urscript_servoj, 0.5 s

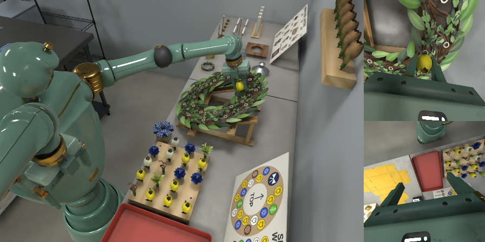R joints 133 42 -79 116 -100 137 -149, 306 -165 432, 0 0 -100, 0 100 0, 110. L joints 92 53 -64 44 108 -102 -70, 605 561 242, 34 -1 -94, 94 1 34, 33. Torso joints 354. Base. Camera 662 -338 971, -24 62 -75, 94 35 -1
servoj([2.3271, 0.7327, -1.3767, 2.0196, -1.7373, 2.3974, -2.5930]) # right
rq_move(0) # right
servoj([1.6054, 0.9337, -1.1111, 0.7702, 1.8814, -1.7769, -1.2156]) # left
rq_move(178) # left
set_torso([0.354])
set_base([0.000, 0.000, 0.0000])

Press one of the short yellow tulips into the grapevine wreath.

servoj([2.3266, 0.7271, -1.3818, 2.0114, -1.7408, 2.3972, -2.5977]) # right
servoj([1.5928, 0.9094, -1.1093, 0.7257, 1.8594, -1.7390, -1.2537]) # left
rq_move(191) # left
set_base([0.000, 0.000, -0.0002])
